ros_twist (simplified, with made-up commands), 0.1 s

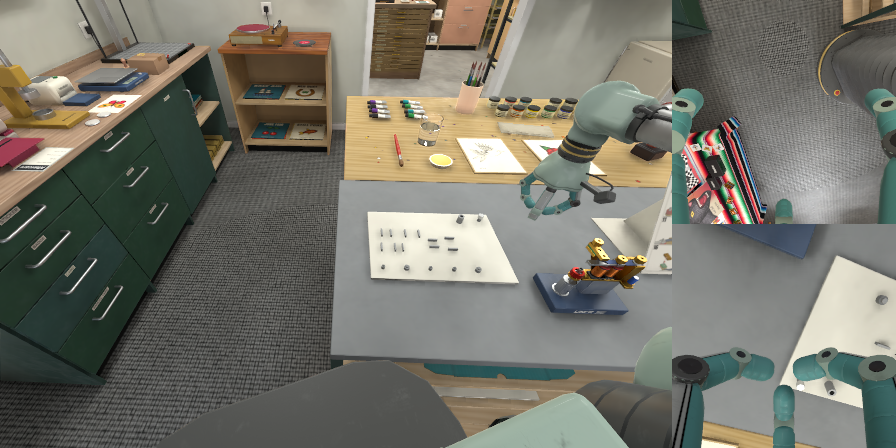R 412 -607 123, 1 0 -100, 51 86 0, 19, tips 0 -18 133, 15 8 133, -15 9 133. L 331 446 398, 0 0 -100, 0 -100 0, 142, tips 0 82 147, 71 -41 147, -71 -41 147. Base. Head -18 45. Camera 95 -23 566, 67 -22 -71, -31 -95 0

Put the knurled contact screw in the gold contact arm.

right_twist: {linear: {x: 0.011, y: -0.011, z: -0.011}, angular: {x: 0.00, y: 0.00, z: 0.00}}
right_gripper: {position: 0.019}
right_thumb: {thumb_x: 0.000, thumb_y: 0.000, thumb_z: 0.000}
right_index: {index_x: 0.000, index_y: 0.000, index_z: 0.000}
right_middle: {middle_x: 0.000, middle_y: 0.000, middle_z: 0.000}
left_twist: {linear: {x: 0.014, y: -0.014, z: 0.002}, angular: {x: 0.00, y: 0.00, z: 0.00}}
left_gripper: {position: 0.142}
left_thumb: {thumb_x: 0.000, thumb_y: 0.000, thumb_z: 0.000}
left_index: {index_x: 0.000, index_y: 0.000, index_z: 0.000}
left_middle: {middle_x: 0.000, middle_y: 0.000, middle_z: 0.000}
cmd_vel: {linear: {x: 0.009, y: -0.004}, angular: {z: 0.00}}
head: {pan: 0.00, tilt: 0.00}
